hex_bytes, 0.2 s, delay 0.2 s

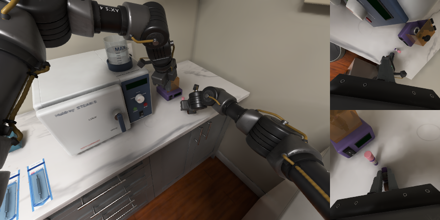R 131 560 625, -5 77 64, 100 0 8, 15. L 14 359 530, 17 94 30, 47 -34 81, 0. Camera 576, 0 68 73, 100 0 0

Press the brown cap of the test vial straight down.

83E802761800800800FFF800800800800800800FFF
